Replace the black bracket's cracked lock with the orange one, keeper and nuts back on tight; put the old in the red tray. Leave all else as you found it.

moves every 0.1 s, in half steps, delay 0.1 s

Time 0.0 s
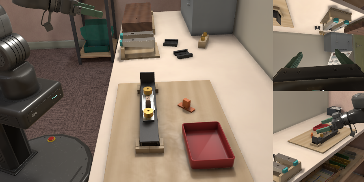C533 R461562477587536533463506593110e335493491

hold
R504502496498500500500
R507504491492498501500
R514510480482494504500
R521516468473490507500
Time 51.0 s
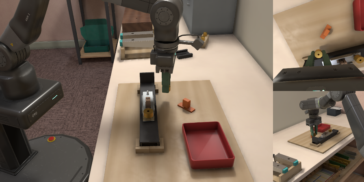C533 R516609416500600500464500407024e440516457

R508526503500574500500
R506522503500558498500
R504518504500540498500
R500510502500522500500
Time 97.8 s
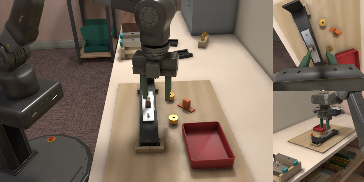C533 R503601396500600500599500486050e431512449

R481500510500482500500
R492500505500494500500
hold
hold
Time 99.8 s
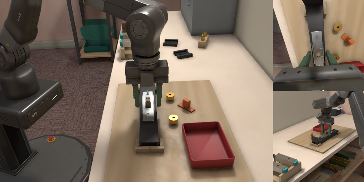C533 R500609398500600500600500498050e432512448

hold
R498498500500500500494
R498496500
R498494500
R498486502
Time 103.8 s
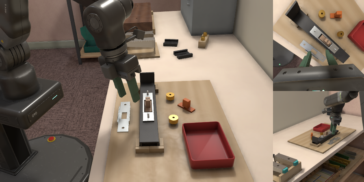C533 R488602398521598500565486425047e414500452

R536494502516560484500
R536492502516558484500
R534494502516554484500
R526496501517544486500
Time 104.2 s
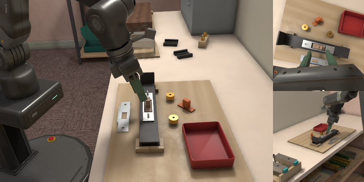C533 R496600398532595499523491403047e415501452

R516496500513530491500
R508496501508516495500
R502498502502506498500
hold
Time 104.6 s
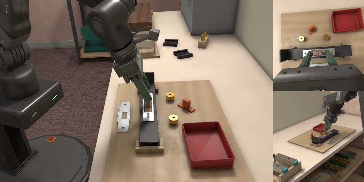C533 R501600398539592500498500400047e416501452

hold
R498502502
R498508502
R498516500
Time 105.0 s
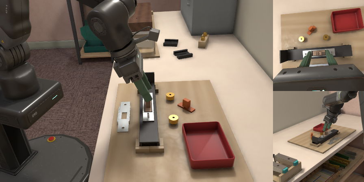C533 R501600398539592499498500400047e416501452

R498522500
R498524500
R500522500
R500516500
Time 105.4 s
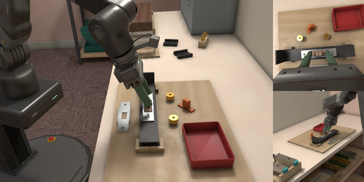C533 R501605398539592499498500400047e418502451

R498510502
hold
R498500500
hold
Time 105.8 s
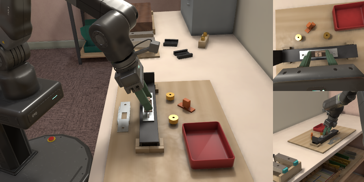C533 R501607398539592499498500400047e419503450

hold
R498498502500500500469
hold
hold
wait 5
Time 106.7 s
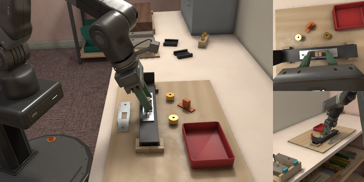C533 R501607398539592499498500400047e419503450

hold
R498498500500500500493
hold
R500494502
R500488502
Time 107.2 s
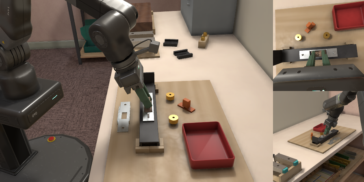C533 R501607398539592499498500400020e419503450

R502476498500502500500
R507466491500506500500
R523466473500518502500
R543474455500528502500
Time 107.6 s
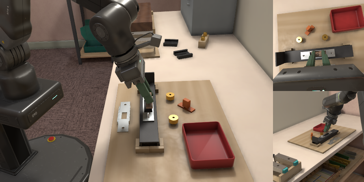C533 R502602396538592498494500400020e418502451

R561488435500538502500
R570496424498546502500
R572502420498550502500
R572504422498550498500
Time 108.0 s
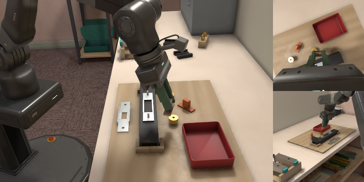C533 R516600381533593487464500407020e428510445

R568512424498550496500
R563516433498546496500
R547516451496534496500
R529512469496522496500
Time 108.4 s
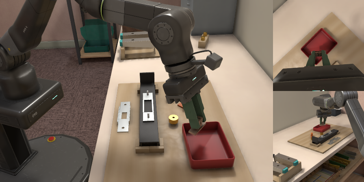C533 R531603365528593475434500425020e443527438

R512504485498512498500
hold
hold
hold
R498506502
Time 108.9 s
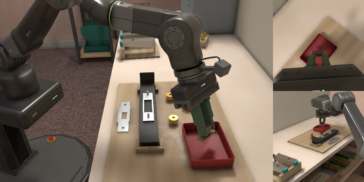C533 R534604362527592472428499430020e447533436

R498514502
R500526502
R502534500
R500534500
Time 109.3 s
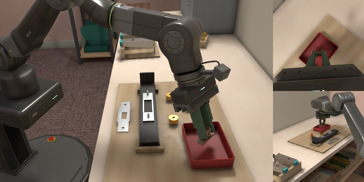C533 R534608362527592472428499430020e448534436

R500524500500498498500
R498512502
R498506502
hold
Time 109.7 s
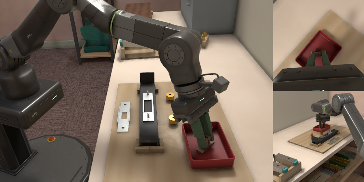C533 R534614362527592472429500430020e448535435

hold
R498502500500500500522
hold
hold
hold
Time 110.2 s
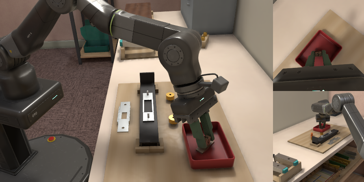C533 R534614362528592472429500430035e448535435

hold
R498496502
R498494502
R498488502
R498476504
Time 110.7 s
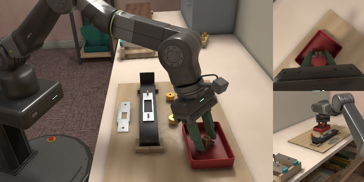C533 R534614362527592472429500430042e448535435

R497464508
R494460523
R493466545
R491476567498502500500
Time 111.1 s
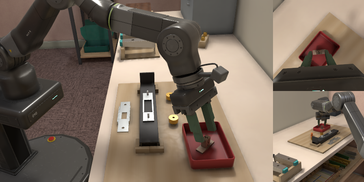C533 R533608364528592472429500430042e447532437

R489486586498502498500
R488494596
R487500598498500498500
R488506596
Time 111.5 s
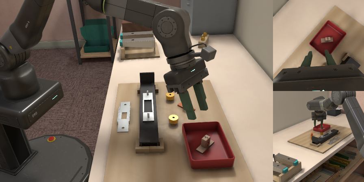C533 R532604382528591471428500430042e442521447

R488508590500500498500
R490508572
R491506549
R495504527500500500500
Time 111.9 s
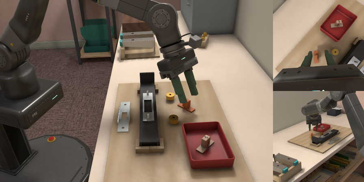C533 R529606401529591470428500430042e438514457

R497500510
hold
hold
R498502500
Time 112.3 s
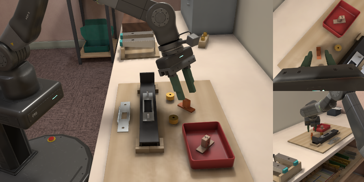C533 R529607404529591470428500430042e437513459

R498508500500502500500
R498516500
R500522500500502500500
R500524500500504500500
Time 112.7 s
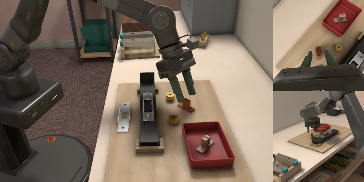C533 R529610404529591469427500431042e439515459

R500524500
R498518500
R498510500500502498500
hold
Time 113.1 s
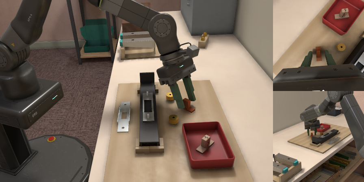C533 R529614404528591469426500433042e440516458

R498500500
hold
hold
R498498500500500500467
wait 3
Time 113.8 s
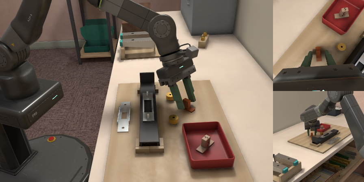C533 R529615404529591469426500433041e441516458

hold
hold
hold
R498494500500502500496
R496486500500504500500
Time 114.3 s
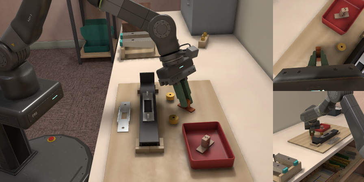C533 R529614404528591469425500434012e441516458

R490470499500514502500
R481456496502528502500
R465450492502542502500
R446452488502552502500
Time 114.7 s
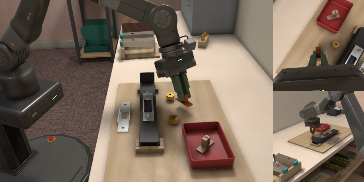C533 R526608403522591466416500446012e439515459

R428462484500554500500
R415476481498554500500
R417488481498548500500
R430500483498540500500
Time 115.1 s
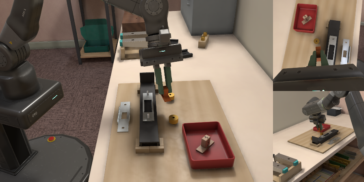C533 R510601400507591460401500483012e432509460

R446510488498528500500
R463516492498516500500
R479516496
R492512499498502500500
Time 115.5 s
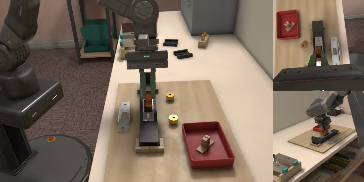C533 R500603397499591458400500501012e429507460

R498506500
hold
hold
R498500502
R498502502
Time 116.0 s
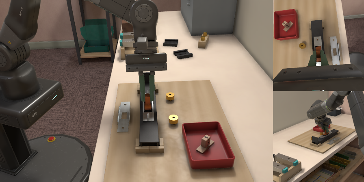C533 R500605397499590457400500502012e429507460

R498506502
R500508500
R500508500
R498508500
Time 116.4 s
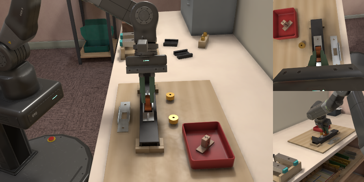C533 R500606397499590457400500502012e430507459

R498506502
hold
R498500500
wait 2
R498500500500500500537
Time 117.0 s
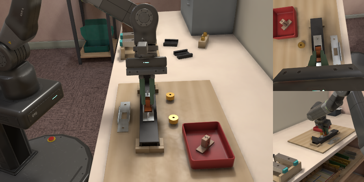C533 R500607398499590457400500502012e430508459

hold
hold
hold
hold
hold
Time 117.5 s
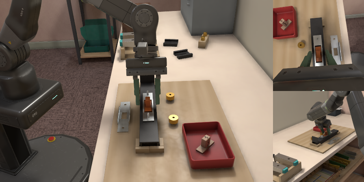C533 R500608398499590457400500502049e430508459

R500494500
R500490500
R496480500502500498500
R490470501504500500500
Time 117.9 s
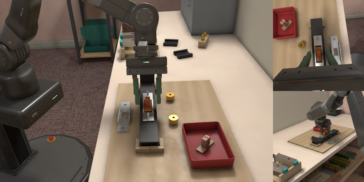C533 R500606397499591458400500502049e429507459

R478468500508500501500
R458476499518500500500
R441492498526500499500
R436512501534500500500
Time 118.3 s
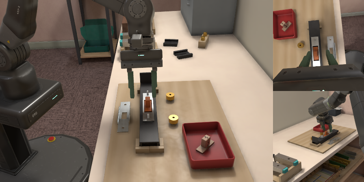C533 R495601397500593464400500502049e424504459

R444528502538500500500
R458536505536500500500
R474536505528500501500
R489528505520500500500
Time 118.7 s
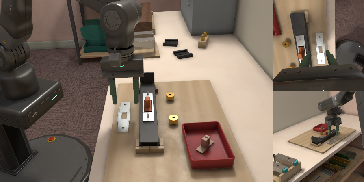C533 R483606398500600490400500502049e420503453

R494516505512502501500
hold
R498500502500500500500
hold
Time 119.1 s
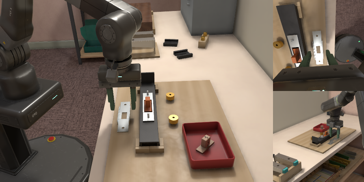C533 R482611398500600500400500502049e421505450

R498498500
R498500500
R498502500
R500508500
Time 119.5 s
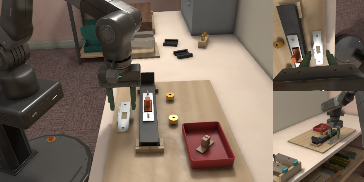C533 R482611398500600500400500502049e421505450

R500516502
R498520502
R498520502
R498518500
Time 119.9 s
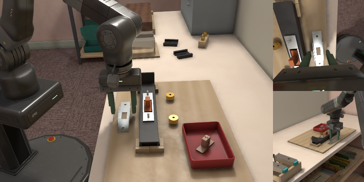C533 R482615398500600500400500502049e423506449

R498512500
R500504500
hold
hold
hold
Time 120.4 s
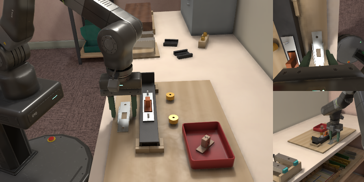C533 R482617398500600500400500502049e424507448

R498498502500498500481
hold
hold
hold
hold
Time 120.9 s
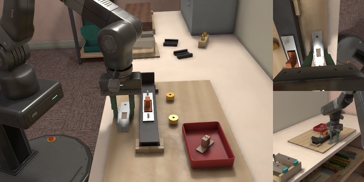C533 R482617398500600500400500501035e424507449

hold
R498496500500500500494
R498490500
R500472500
R502450502
R508436503
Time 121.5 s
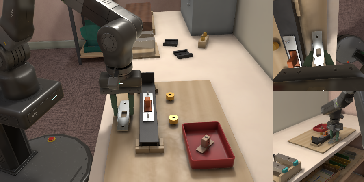C533 R482614398500600500400500501034e423506449

R518434502
R536446500500502500500
R556464500
R563482501
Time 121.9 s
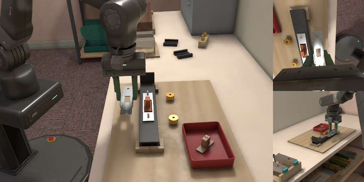C533 R487601398500600500400500502034e421504451

R557496502
R538504502
R518510502
R504510500
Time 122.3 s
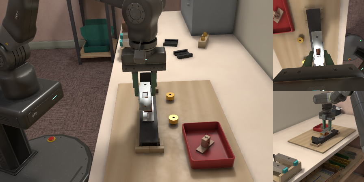C533 R499600398499600500400499502034e429509450

R500506500
R498504500
hold
hold
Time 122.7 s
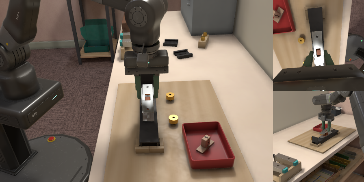C533 R500602398500600500400500502034e430510449

hold
R498498502
R498500502500498500500
R498502502
R498506502
R500510502
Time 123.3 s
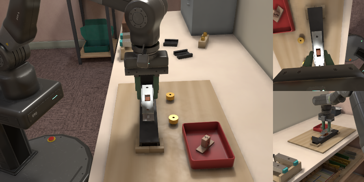C533 R500602398500600500400500501034e430510449

R500512500
R498514500
R498514500
R498514502
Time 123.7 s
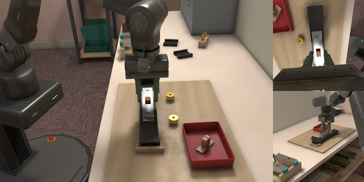C533 R500605398500600500400500501034e431511449

R498512502
R498508500
R498504500
hold
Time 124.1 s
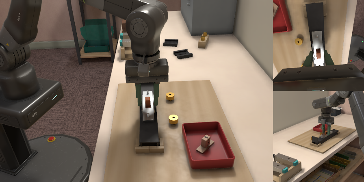C533 R500608398500600500400500501034e432512449

hold
R500502502500500500510
hold
hold
R498500500
